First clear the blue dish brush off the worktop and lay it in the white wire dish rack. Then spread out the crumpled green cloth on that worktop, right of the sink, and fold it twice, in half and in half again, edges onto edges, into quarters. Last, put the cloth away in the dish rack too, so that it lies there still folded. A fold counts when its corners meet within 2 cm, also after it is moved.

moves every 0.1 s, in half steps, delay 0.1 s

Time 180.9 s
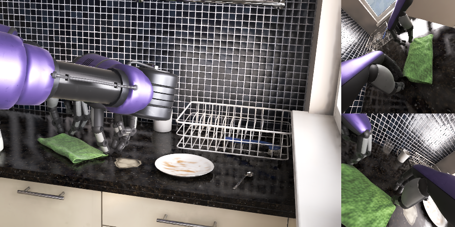C516 R453642652504600504565495575023t527558718i541607719m511607719r483570616l462569604e489558517 L402643698500600500401500513024t526443718i541394720m511392719r483430616l463432605e253533691

hold
R503502492t498496501
R505502488
R509502486
R510504485 Li501496500
R510504485t498497500
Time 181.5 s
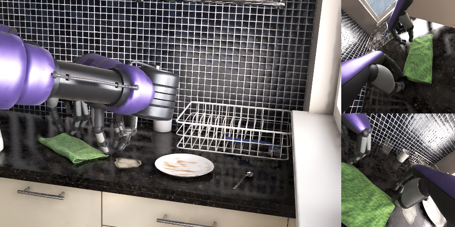C516 R454642650504600504565495575025t527556718i541607719m511607719r483570616l462569604e491558515 L402643698500600500401500513024t526443718i541394719m511392719r483430616l463432605e253533691

R509504486
Rt498498500
Li500497501
Li500498501
Rt498499500
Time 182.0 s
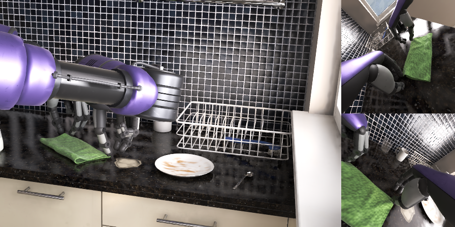C516 R456642648503600504565495575025t526556718i541607719m511607719r483570616l462569604e492558514 L402643698500600500401500513025t526443718i542392719m511392719r483430616l463432605e253533691

R500502496
R503500494 L499500498i500498501
R505494493t498499501 L497494499
R506482495 L497482499
R505468497 L498470501i500500501
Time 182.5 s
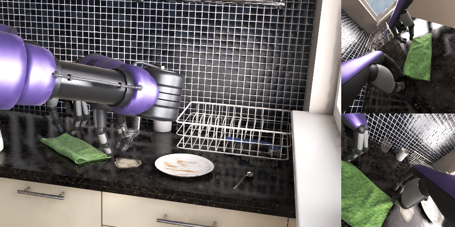C516 R457641648504600504565495575026t525555718i541607719m511607719r483570616l462569604e493557513 L402641698500600500401500513025t526443718i542391720m511392719r483430616l463432605e252533691

R501462493500496500500t501501500 L498466501502502499500i500502500
R497464481498492501500e518494482 L496468502501506502500
R497462459496484502500t502501499e533492465 L495466503501510502500i500502499
R497454443495476503500 L496460505500514500500
R497446434495474503500 L494456505498516501500
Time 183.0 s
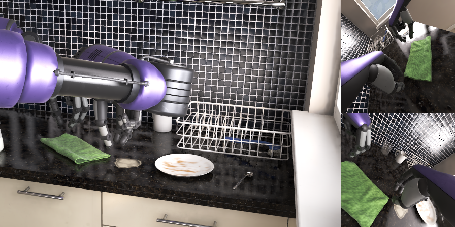C516 R457631640503600503556495583024t526557718i541607719m511607719r483570616l462569604e501551506 L401632699500600501402500520024t526443718i542393720m511392719r483430616l463432605e251531690

R493448434494474505500 L493456504498516501500
R495462448494480505500 L496468505498512501500
R498474465493486504500 L496480505499508503500
R497488481 L496490502
R496494493495498503500
